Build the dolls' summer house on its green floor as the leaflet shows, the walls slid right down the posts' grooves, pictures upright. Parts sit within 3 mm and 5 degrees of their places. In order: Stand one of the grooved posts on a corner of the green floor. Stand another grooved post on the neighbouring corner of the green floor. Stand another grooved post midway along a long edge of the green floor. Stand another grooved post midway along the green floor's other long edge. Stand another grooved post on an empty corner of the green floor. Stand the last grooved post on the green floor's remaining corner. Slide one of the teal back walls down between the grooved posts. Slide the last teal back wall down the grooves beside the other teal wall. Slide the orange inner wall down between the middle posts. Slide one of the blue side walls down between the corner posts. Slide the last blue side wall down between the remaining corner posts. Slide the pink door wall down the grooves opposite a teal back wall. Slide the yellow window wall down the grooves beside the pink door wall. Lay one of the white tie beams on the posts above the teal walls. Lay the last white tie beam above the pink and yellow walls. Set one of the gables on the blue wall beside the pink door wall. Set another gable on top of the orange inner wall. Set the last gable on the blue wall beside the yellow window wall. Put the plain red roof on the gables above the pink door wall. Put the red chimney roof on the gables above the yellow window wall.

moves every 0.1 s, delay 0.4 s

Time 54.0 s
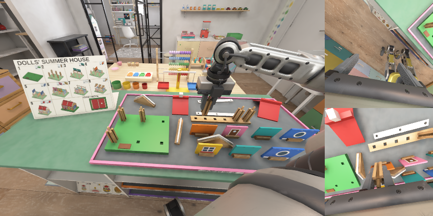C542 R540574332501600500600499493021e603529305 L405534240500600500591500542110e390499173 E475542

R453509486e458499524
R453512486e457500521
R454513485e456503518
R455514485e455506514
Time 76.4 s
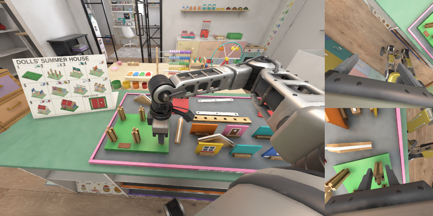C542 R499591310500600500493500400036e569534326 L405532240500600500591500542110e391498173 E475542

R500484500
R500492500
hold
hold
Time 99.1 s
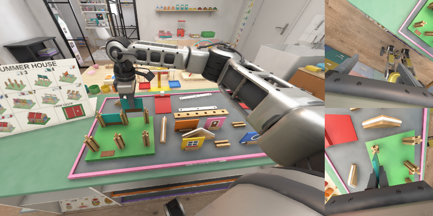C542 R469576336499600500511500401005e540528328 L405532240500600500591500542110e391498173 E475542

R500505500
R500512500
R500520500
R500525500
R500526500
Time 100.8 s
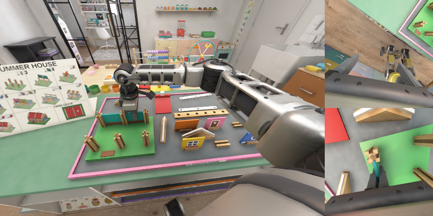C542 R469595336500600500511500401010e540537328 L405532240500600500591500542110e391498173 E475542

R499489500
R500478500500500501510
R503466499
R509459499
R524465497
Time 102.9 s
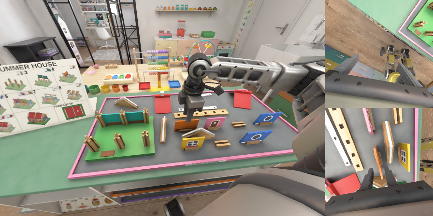C542 R527585329500600500510500401030e597533311 L405532240500600500591500542110e391498173 E475542

R500514500
R500507500
hold
hold
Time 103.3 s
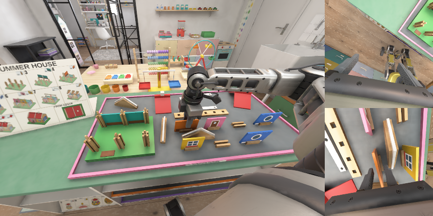C542 R527597329500600500510500401030e597536311 L405532240500600500591500542110e391498173 E475542

hold
R500500500500500500470
hold
hold
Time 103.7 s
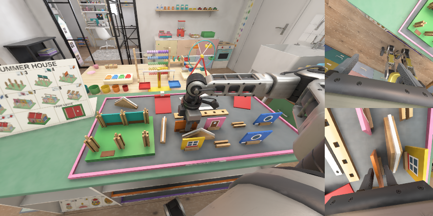C542 R527600329500600500510500401030e597537311 L405532240500600500591500542110e391498173 E475542

hold
R500495500
R500486500
R500477500
R500472500
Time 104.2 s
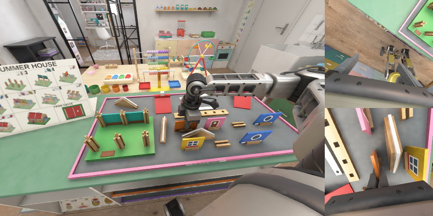C542 R527600329500600500510500401005e597537311 L405532240500600500591500542110e391498173 E475542

R500472500
R500477500
R500485500
R500493500
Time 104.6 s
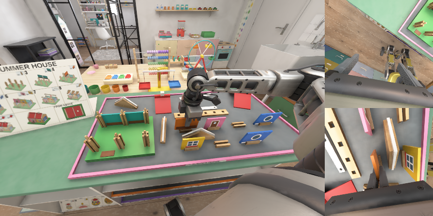C542 R527592329500600500511500401005e597534311 L405532240500600500591500542110e391498173 E475542

hold
hold
hold
R495497500500496500500
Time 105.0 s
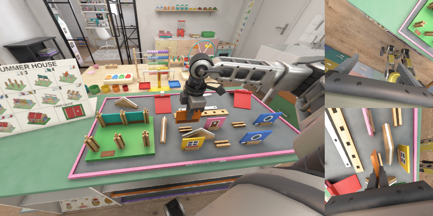C542 R527584329500600500510500401005e597533311 L405532240500600500591500542110e391498173 E475542

R488493499500492500500
R482488498500489500500
R478486497500486500500
R475485497500484500500
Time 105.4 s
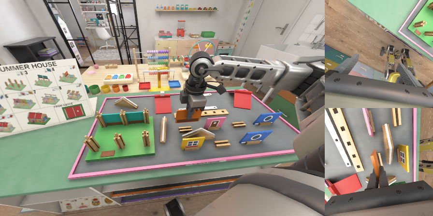C542 R526583329500600500513500401005e596532312 L405532240500600500591500542110e391498173 E475542

R473486497500483500500
R473489496500482500500
R472490496500482500500
R472490497500482500500e472493512
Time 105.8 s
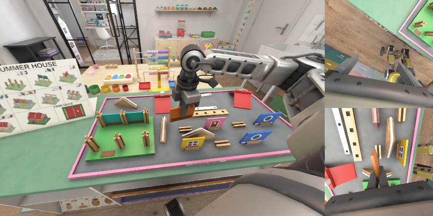C542 R519578328500600500530500405005e591531316 L405532240500600500591500542110e391498173 E475542

R472491497500482500500e473492510
R472491497500482501500
R473491496500482501500
R472490496500482500500
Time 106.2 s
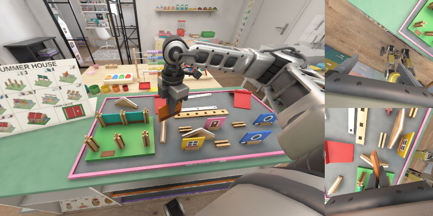C542 R505573326501600500558499418005e576529324 L405533240500600500591500542110e390499173 E475542

R472491497500482500500
R472491497500482500500
R472492496500482500500
R472494496500482501500
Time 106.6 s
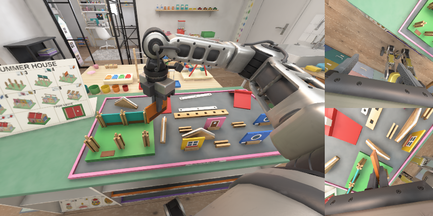C542 R492568324500600500578500438005e563526327 L405532240500600500591500542110e391498173 E475542

R472496497500482501500
R472498497500482500500
R472499497501482500500
R472500497501482501500
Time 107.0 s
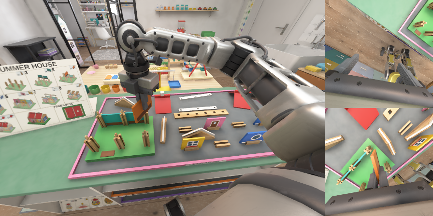C542 R480565323500600499593499462005e550525328 L405533240500600500591500542110e391498173 E475542

R472501497500482501500
R475504497500484500500
R480507497500487500500
R487511498500491501500
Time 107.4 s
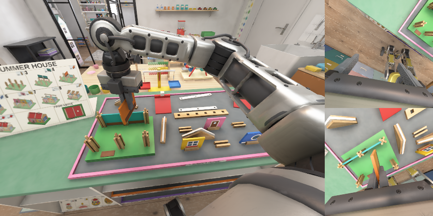C542 R469564322501600500599500486005e540524328 L405533240500600500591500542110e391498173 E475542

R494514499
R499510500500499500500
R500503500
hold
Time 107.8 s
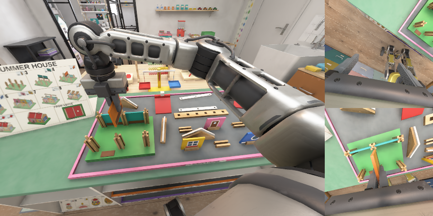C542 R459567320500600500600500509005e530524326 L405533240500600500591500542110e391498173 E475542

hold
R500506499
R500513498
R500513499
R500510500
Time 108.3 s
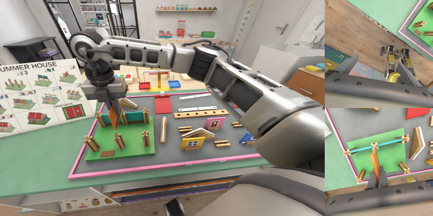C542 R458570320500600500599500511005e529526326 L405532240500600500591500542110e391498173 E475542

R500506500
hold
hold
hold
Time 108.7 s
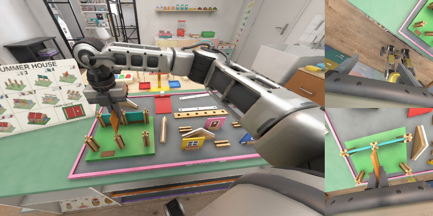C542 R458575320500600500599500511005e529529326 L405532240500600500591500542110e391498173 E475542

R500503500
R500506500
R500505500
hold
hold
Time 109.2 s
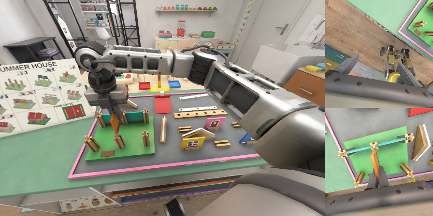C542 R458576320500600500599500511005e529530326 L405532240500600500591500542110e391498173 E475542

R500505500
R500512500
R500520500
R500525501
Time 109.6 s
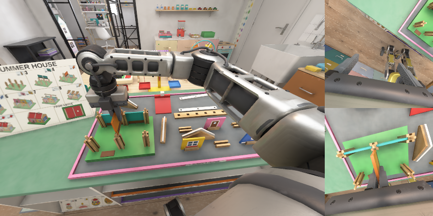C542 R458577320500600500599500511005e529530326 L405532240500600500591500542110e391498173 E475542

R500527501
R500524501
R500518500
R500512500
